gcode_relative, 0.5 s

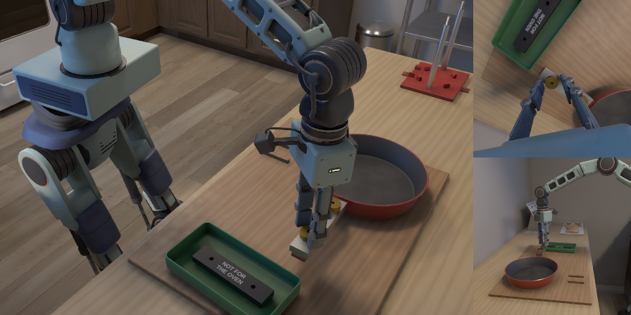R 634 -202 101, 0 0 -100, -66 75 0, 40. Camera 763 -743 642, -35 72 -60, 90 45 1

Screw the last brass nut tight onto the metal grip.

G91 G1 X0.0 Y0.2 Z-0.5 A-0.1 B0.0 C64.7 S40.4
